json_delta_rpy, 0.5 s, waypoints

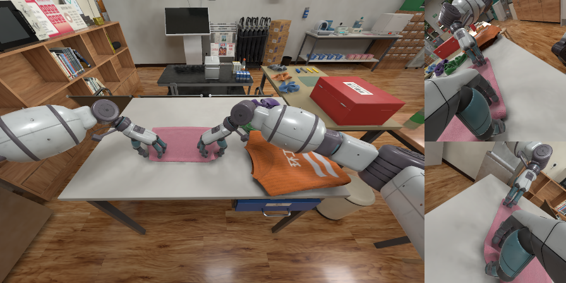R 656 -1 832, 1 0 -100, 4 100 0, 46, tips 21 22 153, 30 89 154, 6 88 154. L 652 283 832, -1 0 -100, -3 100 0, 47, tips 22 -23 153, 30 -90 155, 6 -91 154. Base. Head 0 46. Camera 228 0 1355, 70 0 -72, 0 -100 0

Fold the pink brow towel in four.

{"right": {"position": {"x": -0.1, "y": -9.1, "z": 1.4}, "rotation": {"roll": 0.0, "pitch": 0.5, "yaw": 0.0}, "grip": 0.43, "thumb": {"thumb_x": 0.0, "thumb_y": -0.9, "thumb_z": 0.2}, "index": {"index_x": -0.2, "index_y": 4.8, "index_z": 0.5}, "middle": {"middle_x": -0.2, "middle_y": 6.1, "middle_z": 0.4}}, "left": {"position": {"x": 0.2, "y": 8.0, "z": 0.3}, "grip": 0.44, "thumb": {"thumb_x": 0.0, "thumb_y": 1.8, "thumb_z": 0.3}, "index": {"index_x": -0.4, "index_y": -4.3, "index_z": -0.4}, "middle": {"middle_x": -0.2, "middle_y": -4.8, "middle_z": 0.1}}, "base": {"forward": 0.0, "left": -0.1, "turn_left": 0.0}}
